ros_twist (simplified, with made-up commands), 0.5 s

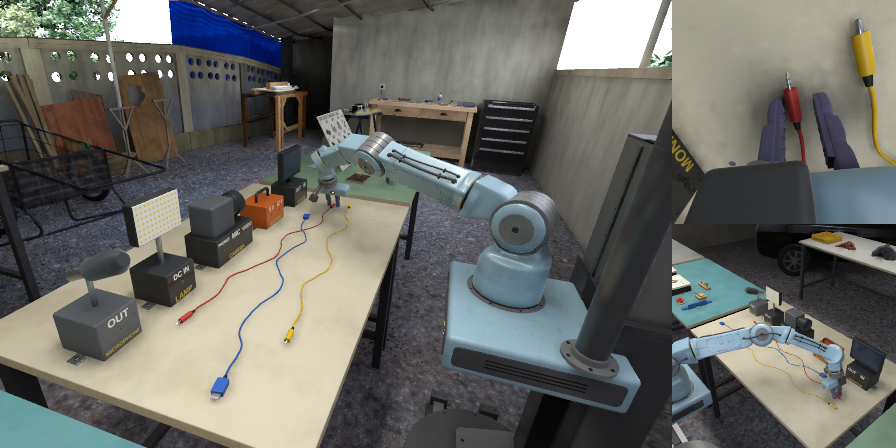R 636 -464 20, -5 -34 -94, -100 9 2, 25. Base. Camera 242 806 508, 26 -88 -40, -95 -30 5

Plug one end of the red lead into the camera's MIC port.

twist: {linear: {x: 0.001, y: 0.000, z: -0.011}, angular: {x: 0.00, y: 0.00, z: 0.00}}
gripper: {position: 0.000}
cmd_vel: {linear: {x: 0.000, y: 0.000}, angular: {z: 0.000}}
